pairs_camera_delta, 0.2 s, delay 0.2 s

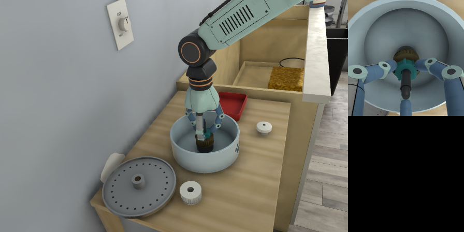R 87 43 727, 12 81 57, 70 34 -63, 34, tips 0 -25 146, 22 12 146, -22 12 146. Base. Camera 1373, -13 -81 -57

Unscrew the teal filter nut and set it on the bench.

position x=+0 y=+1 z=+1 rotation rx=+0.0 ry=+0.1 rz=+0.1 grip=+17 thumb thumb_x=+0 thumb_y=-8 thumb_z=+0 index index_x=+7 index_y=+4 index_z=+0 middle middle_x=-6 middle_y=+4 middle_z=+0 | base forward=+0 left=+0 turn_left=+0.0
